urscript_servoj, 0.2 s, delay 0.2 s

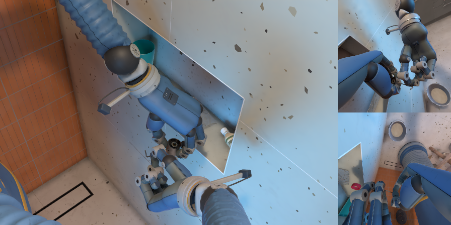R joints 129 63 13 117 -10 -35 87, 491 -243 108, 21 98 -5, -30 1 -95, 0, tips 28 64 177, 34 84 178, 11 72 101, -19 69 90. L joints 129 -17 43 97 74 12 -106, 560 -257 114, 8 5 -100, -51 86 1, 29, tips 27 -44 197, 42 -98 199, 10 -101 199, -19 -69 90. Torso joints 402. Camera 99 -708 998, 45 47 -76, 75 -66 4
servoj([2.2572, 1.0934, 0.2257, 2.0476, -0.1781, -0.6174, 1.5245]) # right
rq_move(255) # right
set_thumb([0.028, 0.064, 0.177]) # right
set_index([0.034, 0.084, 0.178]) # right
set_middle([0.011, 0.072, 0.101]) # right
set_ring([-0.019, 0.069, 0.090]) # right
servoj([2.2460, -0.2949, 0.7450, 1.6869, 1.2858, 0.2040, -1.8537]) # left
rq_move(206) # left
set_thumb([0.027, -0.044, 0.197]) # left
set_index([0.042, -0.098, 0.199]) # left
set_middle([0.010, -0.101, 0.199]) # left
set_ring([-0.019, -0.069, 0.090]) # left
set_torso([0.402])

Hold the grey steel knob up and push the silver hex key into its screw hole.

servoj([2.2610, 1.0942, 0.2231, 2.0505, -0.1795, -0.6157, 1.5258]) # right
set_thumb([0.030, 0.071, 0.173]) # right
set_index([0.035, 0.080, 0.176]) # right
set_middle([0.011, 0.071, 0.104]) # right
set_ring([-0.019, 0.068, 0.092]) # right
servoj([2.0859, -0.1491, 0.9290, 1.8284, 0.7887, 0.5925, -1.6511]) # left
rq_move(231) # left
set_thumb([0.030, -0.069, 0.191]) # left
set_index([0.040, -0.086, 0.195]) # left
set_middle([0.010, -0.091, 0.195]) # left
